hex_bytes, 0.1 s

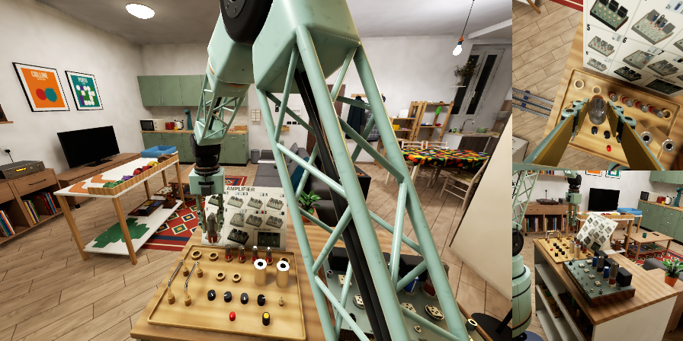R -181 468 624, -2 100 1, 100 2 9, 45. Base. Head -17 20. Camera 1545, 0 34 94, 100 0 0

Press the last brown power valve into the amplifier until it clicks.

78B9207F28067F8825CCB800800800800800
